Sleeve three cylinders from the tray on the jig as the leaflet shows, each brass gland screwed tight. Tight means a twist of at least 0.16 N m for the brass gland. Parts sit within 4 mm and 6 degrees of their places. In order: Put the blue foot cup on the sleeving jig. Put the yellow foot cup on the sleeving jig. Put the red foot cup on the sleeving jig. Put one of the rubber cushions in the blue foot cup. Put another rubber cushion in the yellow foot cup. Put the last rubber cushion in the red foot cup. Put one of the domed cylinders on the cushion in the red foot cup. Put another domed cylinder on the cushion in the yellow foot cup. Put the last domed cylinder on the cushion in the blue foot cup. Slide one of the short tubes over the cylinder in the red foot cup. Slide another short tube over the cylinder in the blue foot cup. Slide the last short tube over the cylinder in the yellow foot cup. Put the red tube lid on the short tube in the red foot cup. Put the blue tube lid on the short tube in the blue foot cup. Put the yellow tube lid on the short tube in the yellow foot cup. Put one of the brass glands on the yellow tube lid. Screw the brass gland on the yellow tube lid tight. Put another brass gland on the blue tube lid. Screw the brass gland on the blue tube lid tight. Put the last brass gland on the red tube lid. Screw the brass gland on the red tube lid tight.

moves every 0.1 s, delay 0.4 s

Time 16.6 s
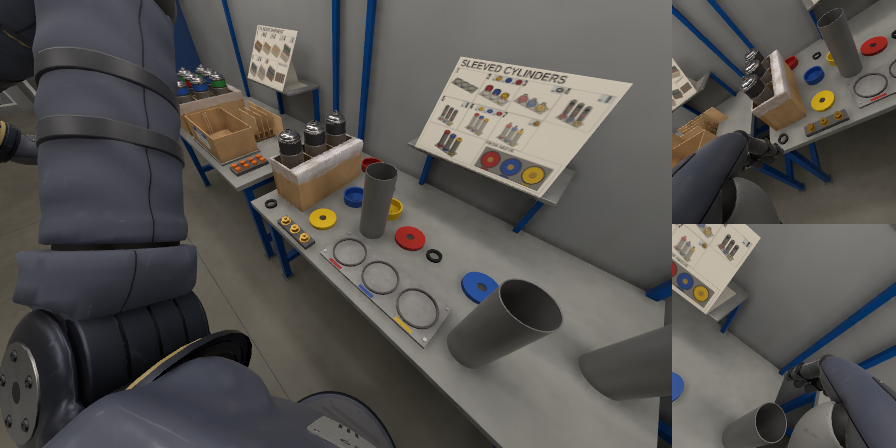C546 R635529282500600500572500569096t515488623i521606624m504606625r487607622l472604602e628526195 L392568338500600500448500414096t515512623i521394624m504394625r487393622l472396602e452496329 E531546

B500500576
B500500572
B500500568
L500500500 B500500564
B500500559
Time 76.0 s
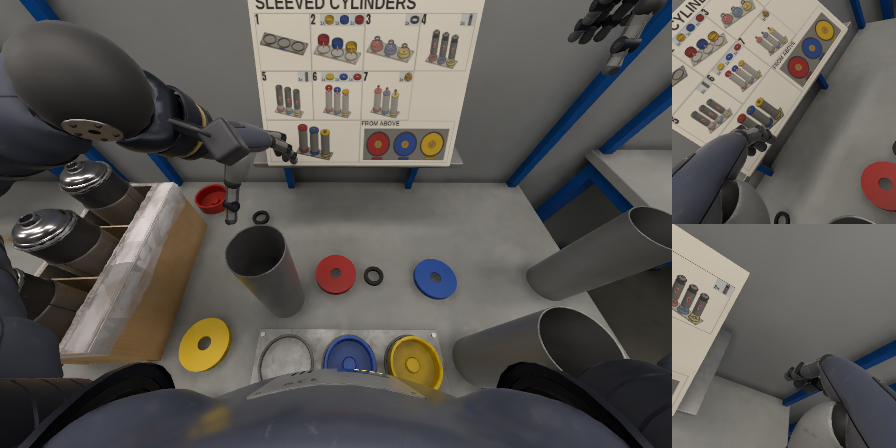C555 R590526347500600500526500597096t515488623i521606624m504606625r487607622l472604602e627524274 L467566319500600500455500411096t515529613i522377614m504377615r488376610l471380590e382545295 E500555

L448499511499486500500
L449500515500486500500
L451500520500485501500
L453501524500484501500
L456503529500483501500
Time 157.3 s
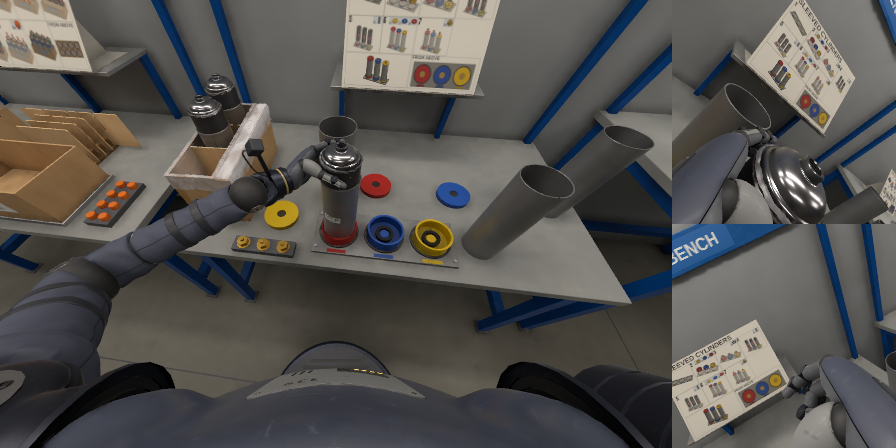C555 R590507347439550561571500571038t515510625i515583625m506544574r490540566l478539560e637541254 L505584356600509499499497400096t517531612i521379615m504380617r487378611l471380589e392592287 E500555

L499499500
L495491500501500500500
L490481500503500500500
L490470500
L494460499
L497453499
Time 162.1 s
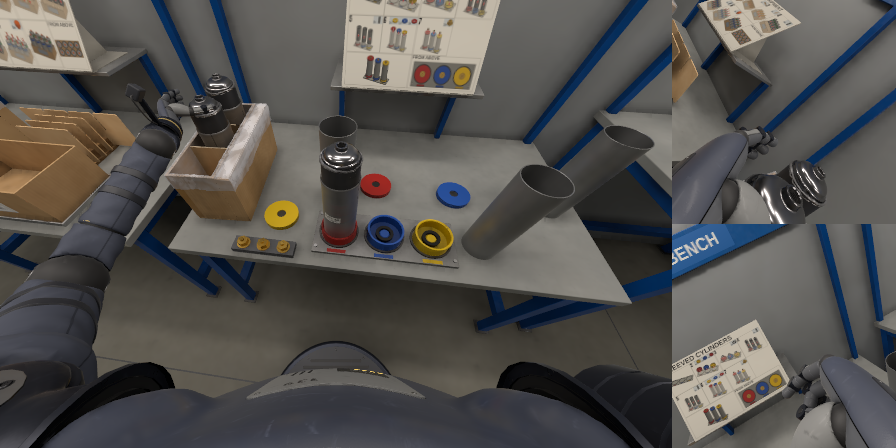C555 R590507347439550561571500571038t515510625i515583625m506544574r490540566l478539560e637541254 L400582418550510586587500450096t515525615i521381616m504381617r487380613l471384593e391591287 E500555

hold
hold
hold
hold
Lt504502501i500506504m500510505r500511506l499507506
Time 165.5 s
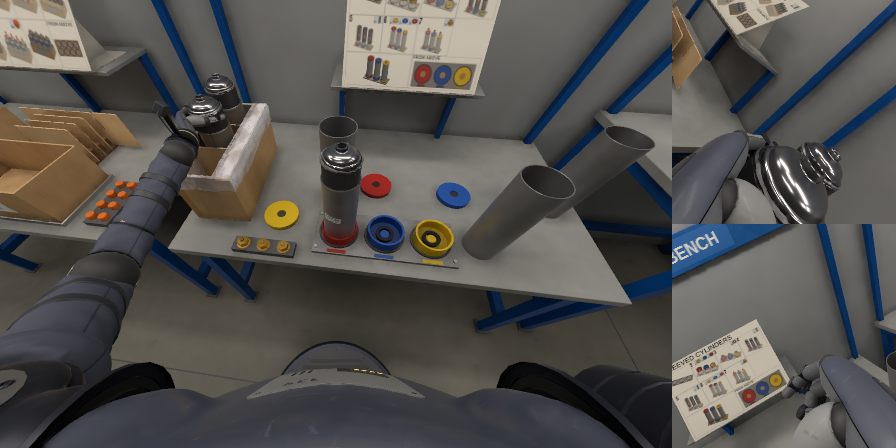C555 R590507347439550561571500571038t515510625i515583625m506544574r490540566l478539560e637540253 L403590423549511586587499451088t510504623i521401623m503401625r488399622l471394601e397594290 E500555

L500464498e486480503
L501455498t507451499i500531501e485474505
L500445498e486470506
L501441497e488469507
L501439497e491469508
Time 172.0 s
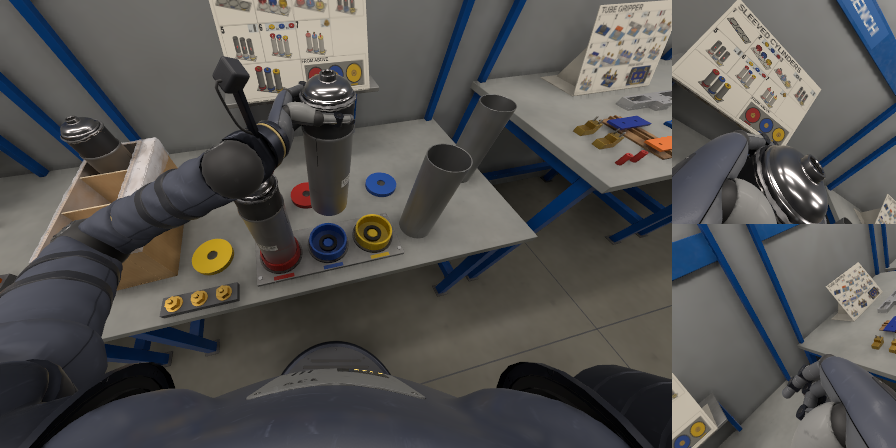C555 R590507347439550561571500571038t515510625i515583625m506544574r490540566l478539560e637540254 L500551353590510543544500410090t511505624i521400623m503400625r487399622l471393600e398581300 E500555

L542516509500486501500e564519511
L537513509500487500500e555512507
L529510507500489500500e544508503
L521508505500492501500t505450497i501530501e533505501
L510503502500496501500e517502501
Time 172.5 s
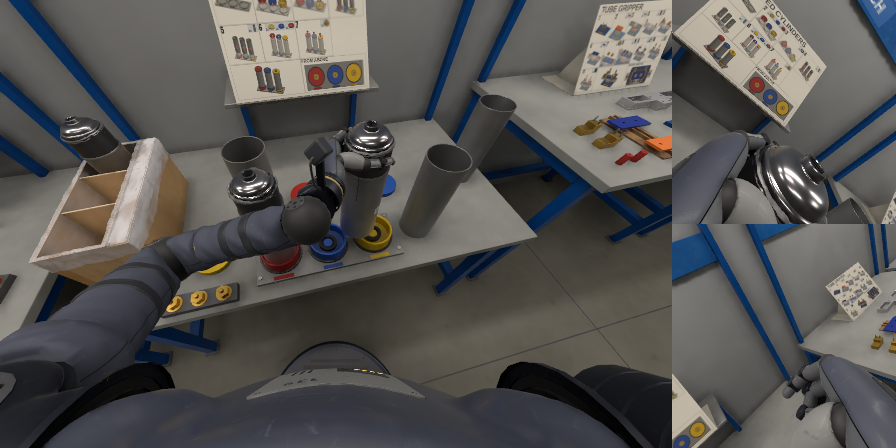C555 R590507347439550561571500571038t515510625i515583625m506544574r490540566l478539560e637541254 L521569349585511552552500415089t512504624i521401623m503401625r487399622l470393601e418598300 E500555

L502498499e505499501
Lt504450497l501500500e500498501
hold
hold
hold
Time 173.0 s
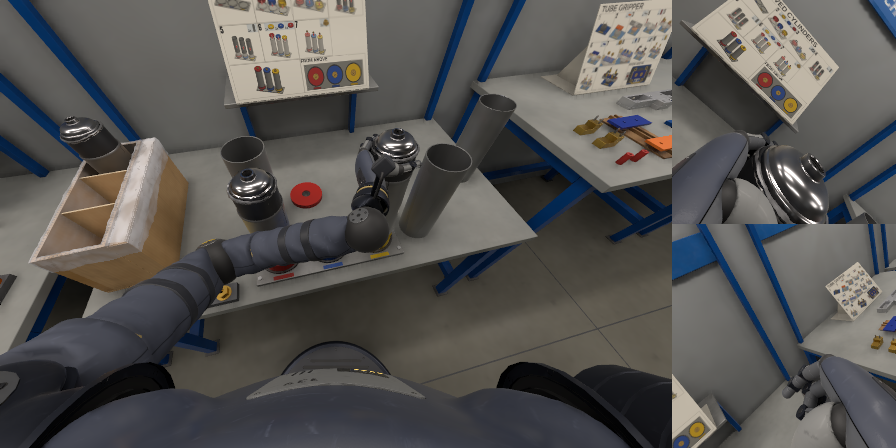C555 R590507347439550561571500571038t515510625i515583625m506544574r490540566l478539560e637541254 L532574354576511564564500423089t513505624i521401623m503401625r487400622l470394601e440602302 E500555

L500496498
L499495497
hold
hold
hold
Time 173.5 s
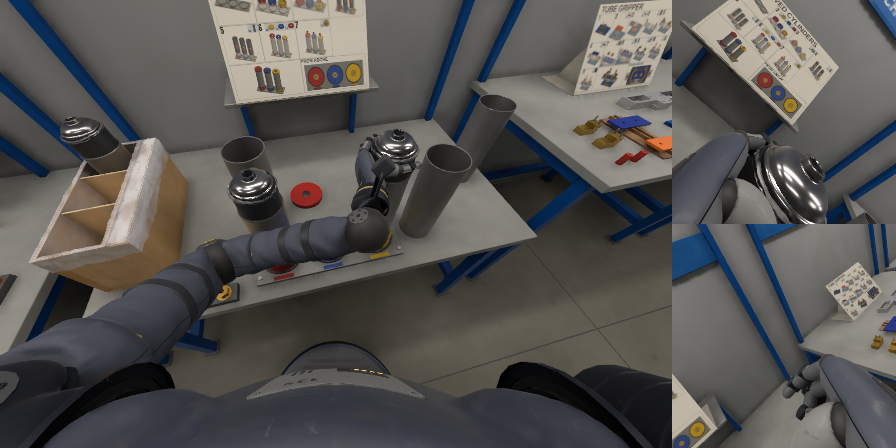C555 R590507347439550561571500571038t515510625i515583625m506544574r490540566l478539560e637541254 L533575353576511564564500423090t511505624i521400623m502400625r487399622l471393600e440602302 E500555

hold
L500499499
L500501499
L500502499
L500502500
L500502500
L499502499e499500501
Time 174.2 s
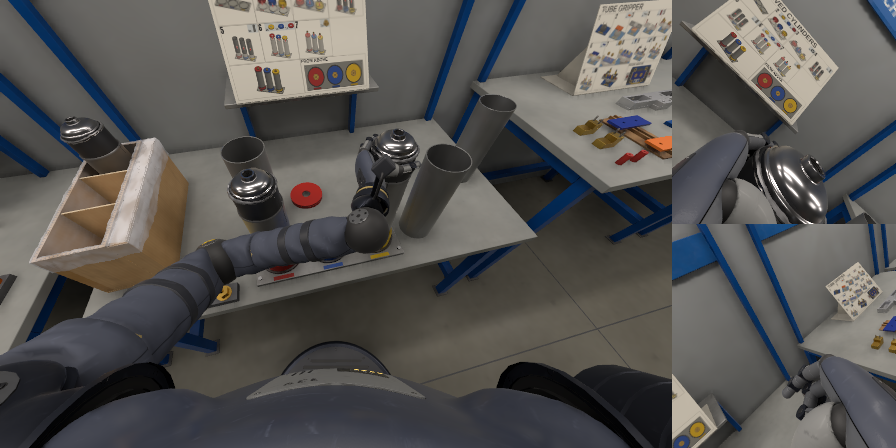C555 R590507347439550561571500571038t515510625i515583625m506544574r490540566l478539560e637541254 L532574353576511564564500423088t511504623i521401623m502401625r487399622l471393600e440602302 E500555

L499502499e498500501
L499502499e499500500
L499502499e499500499
L499502498e499501499
L499502498e499501499
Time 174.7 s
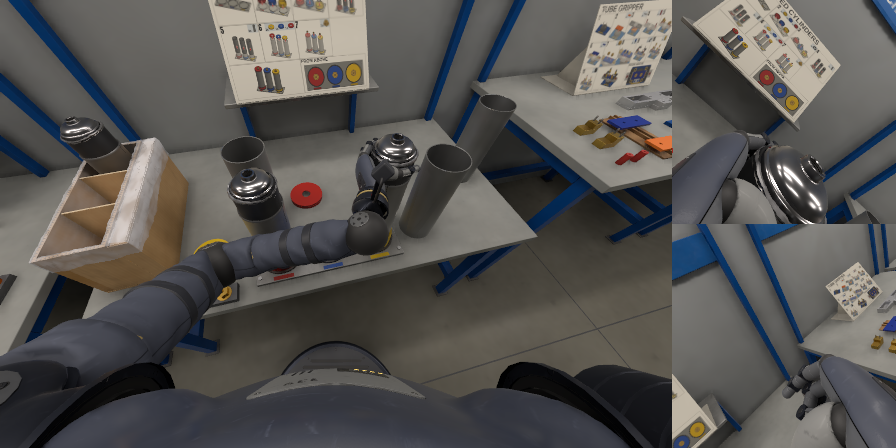C555 R590507347439550561571500571038t515510625i515583625m506544574r490540566l478539560e637541254 L533577354577511563564500423089t511505624i521400623m502400625r487399622l471393600e439603301 E500555

L500502498e499501499
L500501499e499500500
L499501499501500501500e499500500
L499502499e499501499
L499502498e499501499
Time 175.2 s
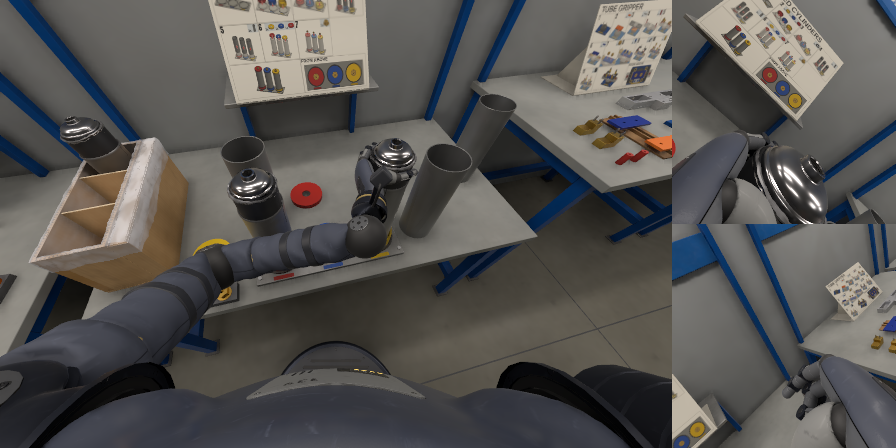C555 R590507347439550561571500571038t515510625i515583625m506544574r490540566l478539560e637541254 L533580354576511564564499423088t511504623i521401623m502401625r487399622l471393600e439604300 E500555

L499502498e499501500
L499502499e499500500
L500502499e500500499
L500501498e500500499
L500501498
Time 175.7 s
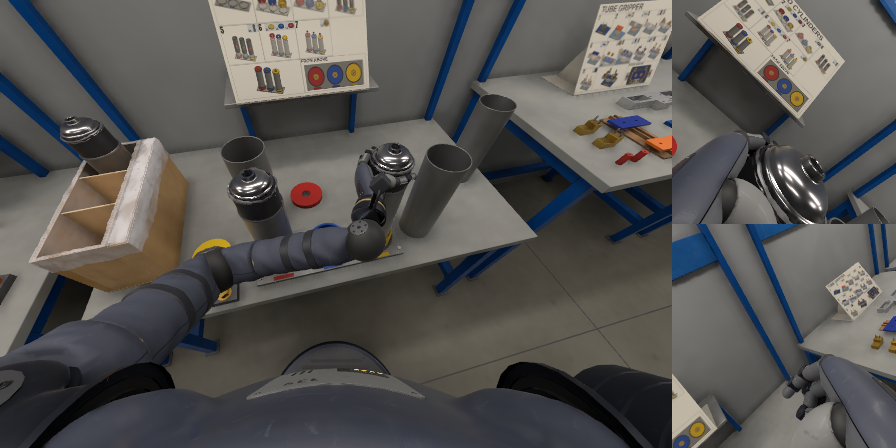C555 R590507347439550561571500571038t515510625i515583625m506544574r490540566l478539560e637541254 L533583354576511564564500423089t512505624i521400623m502400625r487399622l471393600e438605299 E500555

L500497499
hold
Lt503451497i500529501r501508501l499502501
hold
hold
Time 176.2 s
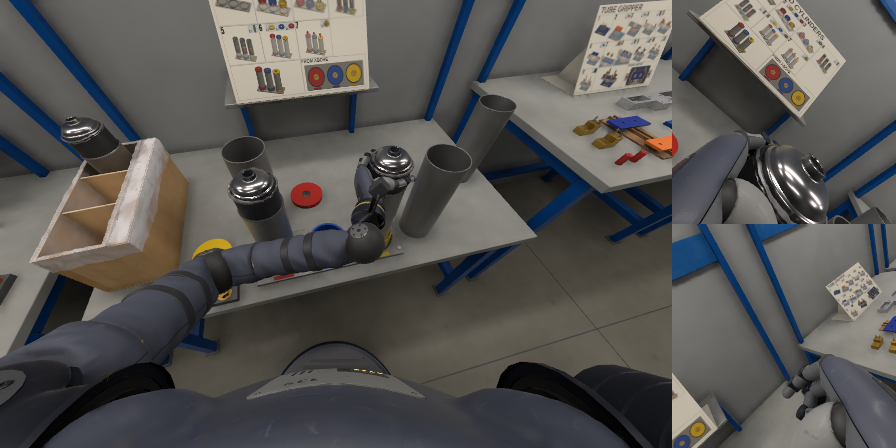C555 R590507347439550562571500571038t515510625i515583625m506544574r490540566l478539560e637541254 L533585354576511564564501423089t513505624i522400623m503400625r487399622l471393600e438606299 E500555

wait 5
L500499499t502459500i501523502m500511500r501506501l500501501
Lt501484502i501509502m500504500r500502500l500501500
Lt500501500i500499500m500499500r500499500l500499500
Lt500501500i500499500m500498500r500498500l500498499
Lt500502500i500499500m500497500r500497500l500496497
Lt501502500i500498500m500497500l500496497
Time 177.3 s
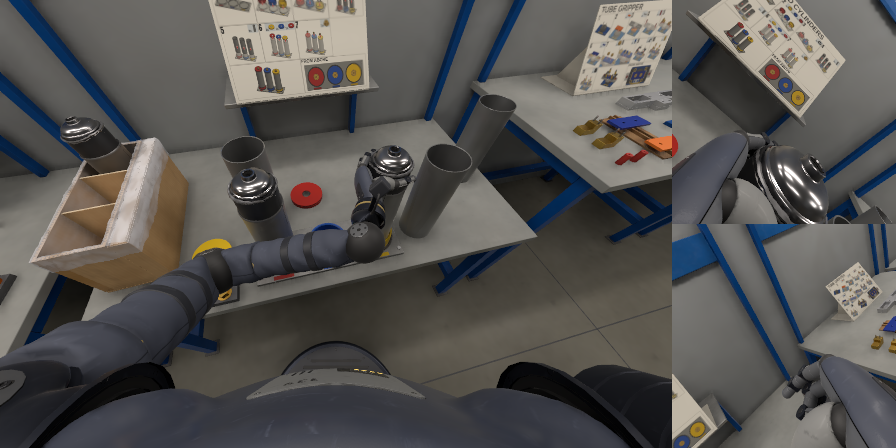C555 R590507347439550561571500571038t515510625i515583625m506544574r490540566l478539560e637541254 L533585354576511564564501423091t512506624i521400623m502400625r488399621l471393601e438606299 E500555

Lt502507498i500490498m501490497r500490497l500492493
Lt503516493i501482493m501483491r500487493l500489490
Lt502517491i501483492m501486493r500486492
L500501500t502509494i501489493m501493496r500493496l500495496
Lt501501499i500499499
Lt501498501i500505502l501503503
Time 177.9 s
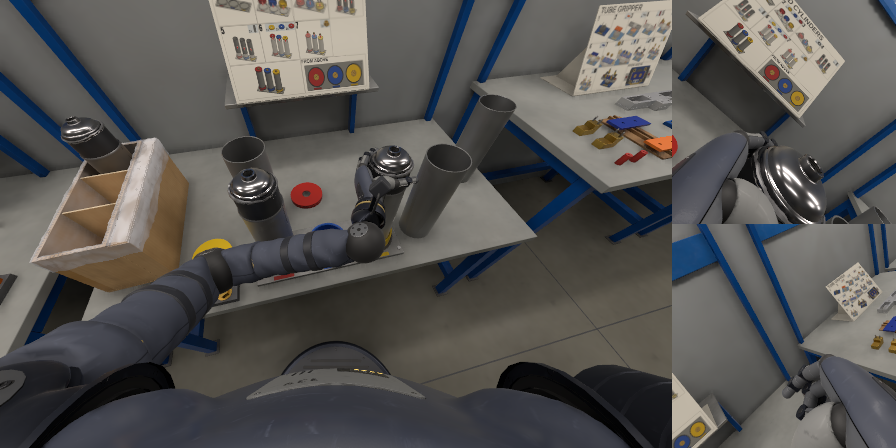C555 R590507347439550562571500571038t515510625i515583625m506544574r490540566l478539560e637541254 L533584354576511564564501423096t513514622i520389621m503391624r487391620l471387596e438606299 E500555

Li500506503l501504504
Lt499499499
Lt500499500
L497497498
L494495496500500499500
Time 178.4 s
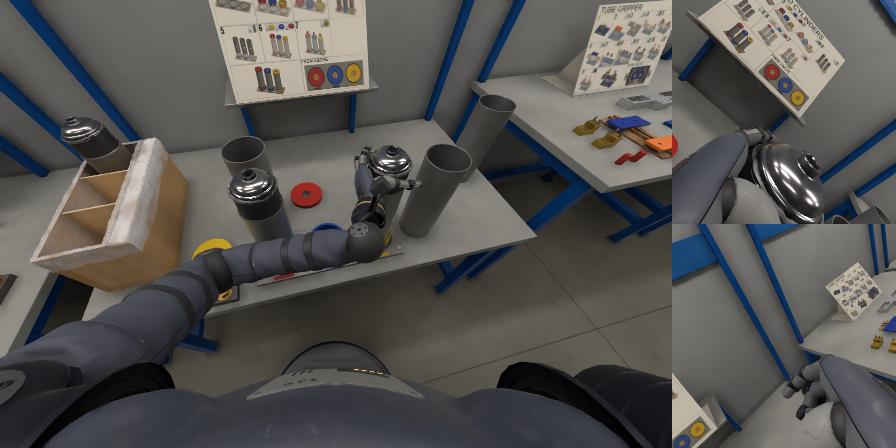C555 R590507347439550562571500571038t515510625i515583625m506544574r490540566l478539560e637541254 L533584354576511564564501423096t515525617i521379615m504381618r487381614l471382591e438606299 E500555

L493494495
L494493495
L496495497
hold
hold
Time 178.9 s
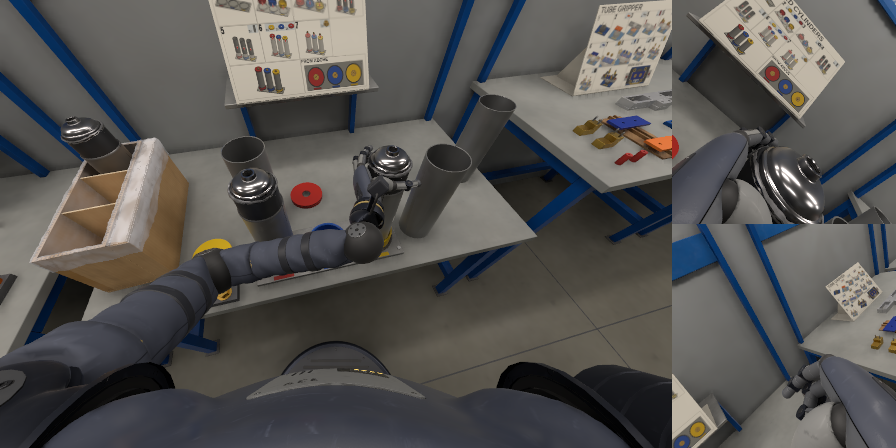C555 R590507347439550561571500571038t515510625i515583625m506544574r490540566l478539560e637541254 L531583353577510564564500423096t515524616i521382616m504381618r487381614l472385594e436606298 E500555

hold
hold
L500500500
L500501501
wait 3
R500498500 L500499500
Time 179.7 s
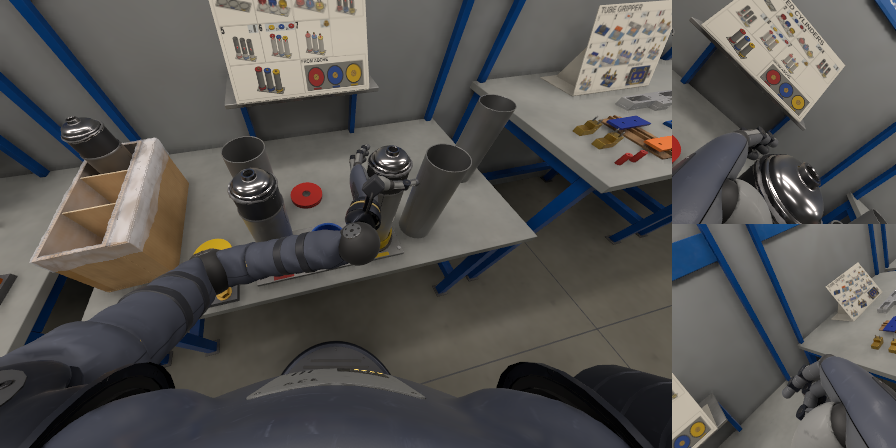C555 R590507347439550562571500571038t515510625i515583625m506544574r490540566l478539560e637541254 L530581352576510564564500423096t515524616i521382616m504381618r487381614l472385594e436606298 E500555

R500494500e500495500 L500495500e501494501
R499488500e500488499 L500488500e500487501
R499482499e500483500 L499482499e500482500
R500478499e500480502 L499477499e501480501
R500477500e499479503 L500476500e502480501
R500477500e499479503 L500477500e502480501
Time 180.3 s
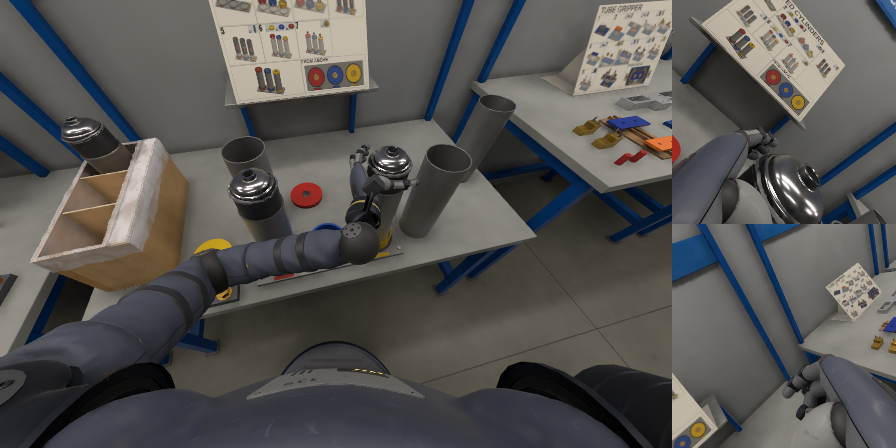C555 R590506347439550561571500571038t515510625i515583625m506544574r490540566l478539560e637539254 L530581352576510564564500423096t515524616i521382616m504381618r487381614l472385594e436605299 E500555

R500481500e500481501 L500481500e501481500
R499482500e500481500 L500482500e500481500
R499480500e500481500 L500481500e501481500
R499480500e500481500 L499481500e500481500
R500483500e500482499 L499483500e500481499
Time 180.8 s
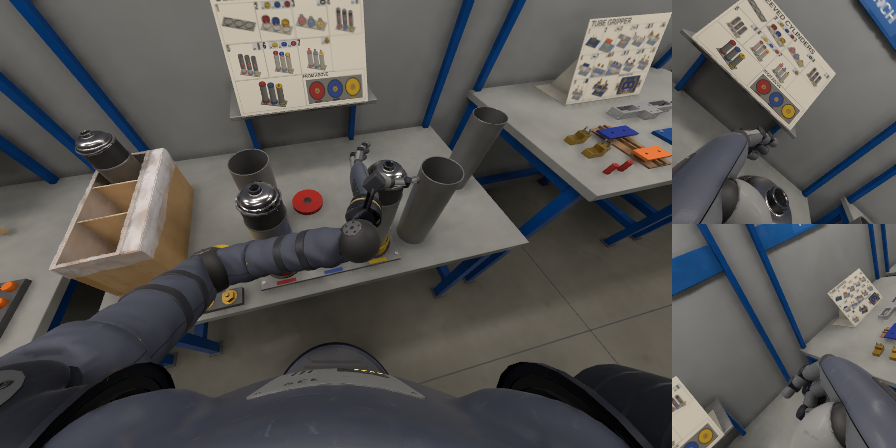C555 R590505347439550561571500571038t515510625i515583625m506544574r490540566l478539560e637539255 L530580352576510564564500423096t515524616i521382616m504381618r487381614l472385594e436604299 E500555

R500481500e500481500 L500481500e501480500
R500481499e500481499 L500481499e501480500
R500480499e500480499 L500480499e501480500
R500480500e500480500 L499480500e501480500
R499480500e500481501 L499480500e501480500
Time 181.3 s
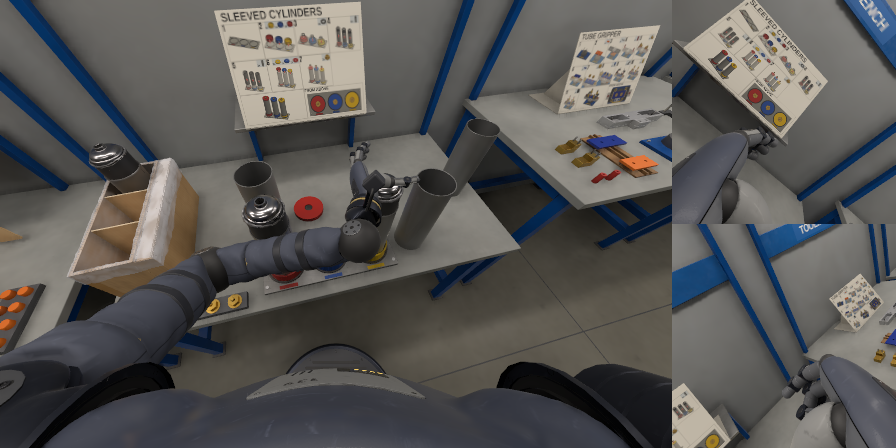C555 R590505347439550561571500571038t515510625i515583625m506544574r490540566l478539560e637539255 L530580352576510564564500423096t515524616i521382616m504381618r487381614l472385594e436604299 E500555

R499481500e500481500 L500481500e501481500
R499483500e500482498 L500483500e500481499
R500487500e501483495 L500487500e499482498
R500493500e501490496 L500494500e499489499
hold
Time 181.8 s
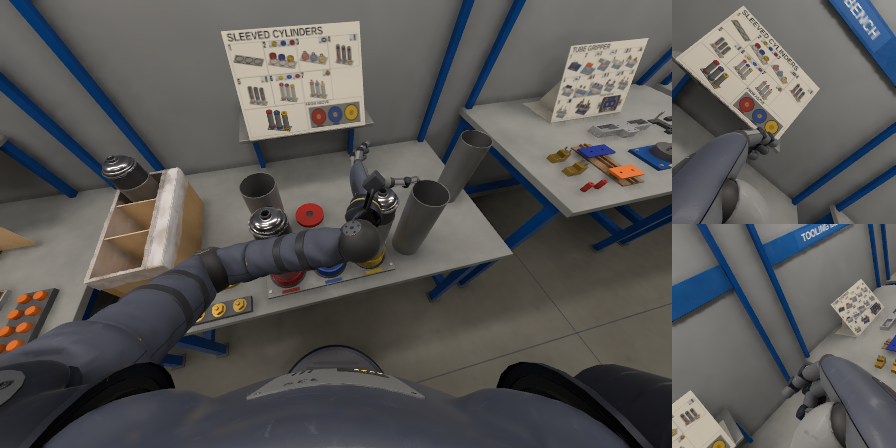C555 R590505347439550562571500571038t515510625i515583625m506544574r490540566l478539560e637540256 L530580352576510564564500423096t515524616i521382616m504381618r487381614l472385594e436605299 E500555

hold
hold
hold
R500499499
B502500504
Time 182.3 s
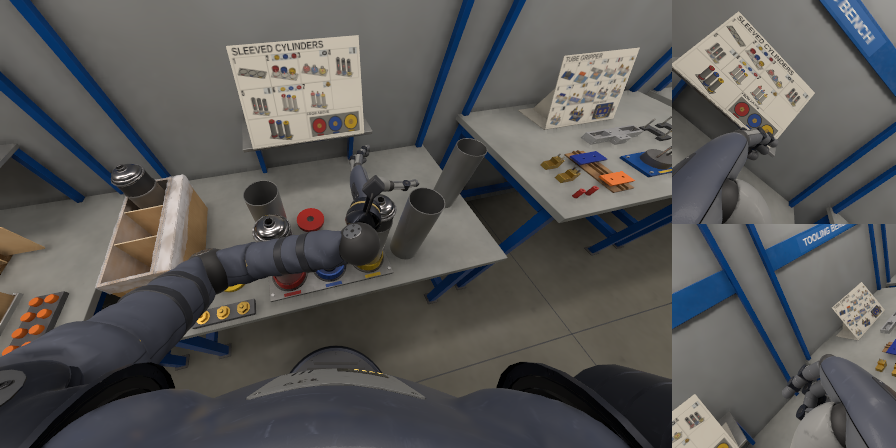C555 R590507347439550562571500571038t515510625i515583625m506544574r490540566l478539560e637540254 L530582352576510564564500423096t515524616i521382616m504381618r487381614l472385594e436606299 E500555

B506500513
L499500501 B512500526
R498501505 L498501503499499500500 B518501539
L497501504 B523501551
R496501505 B527501558
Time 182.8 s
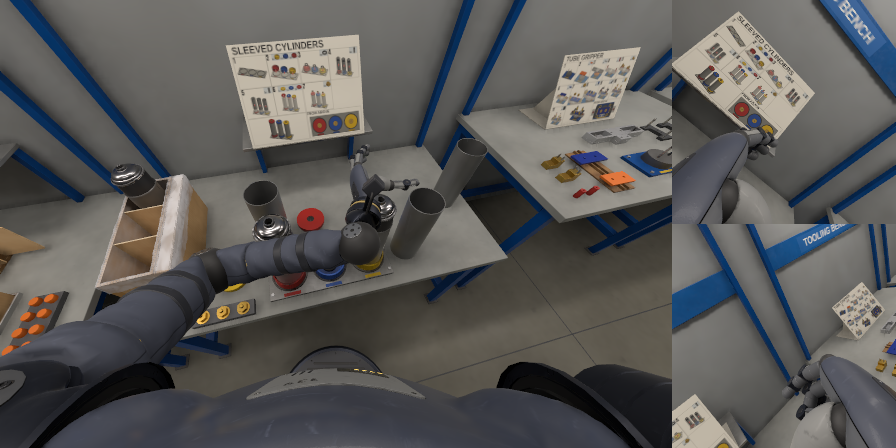C555 R590506347439550562571500571038t515510625i515583625m506544574r490540566l478539560e637540257 L530581352576510564564500423096t515524616i521382616m504381618r487381614l472385594e435606300 E500555

B530502565
L498500500 B532502571
B534502572
B534502571
B532502570
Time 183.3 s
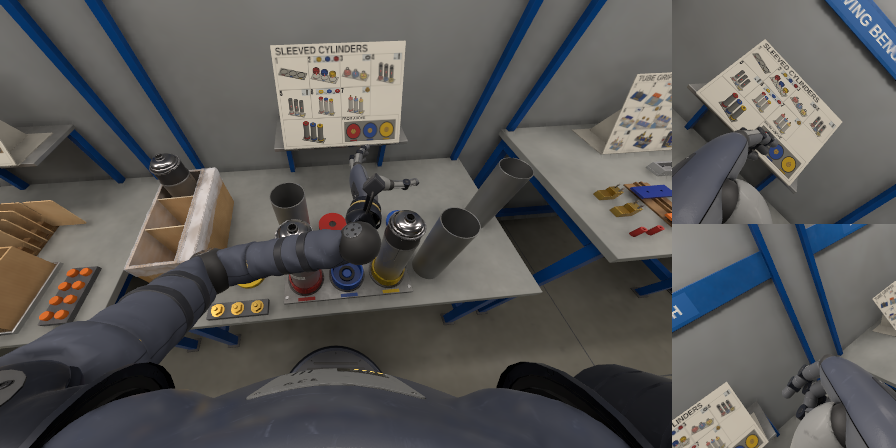C555 R590507347439550561571500571038t515510625i515583625m506544574r490540566l478539560e636540260 L530582352576511564565500424096t515524616i521382617m504381618r487381614l472385594e434606298 E500555

B530502566
B527502558
B522501548
B517501536
R502499496 L502498497 B511501525
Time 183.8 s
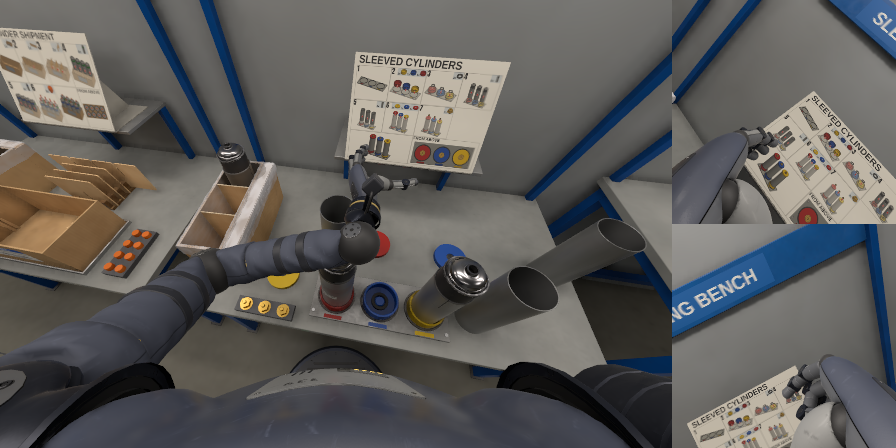C555 R590507347439550561571500571038t515510625i515583625m506544574r490540566l478539560e637540254 L529582352576511564565500424096t515524616i521382617m504381618r487381614l472385594e436606298 E500555

B505501512
R502499495 L502499497
hold
hold
hold
